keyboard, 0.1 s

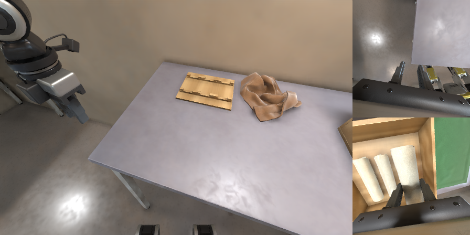R 725 238 79, 17 98 -5, 95 -18 -27, 43. L -246 265 242, 0 100 0, 89 0 -45, 33. Base. Head 0 49. Camera 398, 0 75 66, 100 0 0

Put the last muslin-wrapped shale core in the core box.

R> d5 f10 s2 x9
